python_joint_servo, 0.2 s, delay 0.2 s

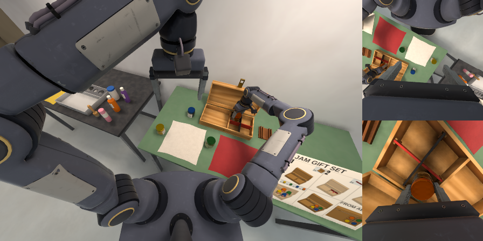R joints 39 64 38 57 -57 68 -20, 590 -419 74, 0 0 -100, -38 93 0, 59. L joints -53 17 0 71 -13 108 51, 310 3 540, 0 0 -100, 0 100 0, 110. Torso joints 586. Base. Head 0 55. Camera 45 -2 789, 57 0 -82, 0 -100 0
right.servo_j([0.676, 1.112, 0.659, 0.997, -1.003, 1.193, -0.346])
right.gripper.move(0.059)
left.servo_j([-0.925, 0.302, 0.007, 1.235, -0.219, 1.882, 0.894])
left.gripper.move(0.110)
torso.move(0.586)
base.move(0.000, 0.000, 0.000)
head.move(-0.002, 0.961)

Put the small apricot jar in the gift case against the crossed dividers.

right.servo_j([0.675, 1.120, 0.654, 0.993, -1.003, 1.189, -0.349])
right.gripper.move(0.072)
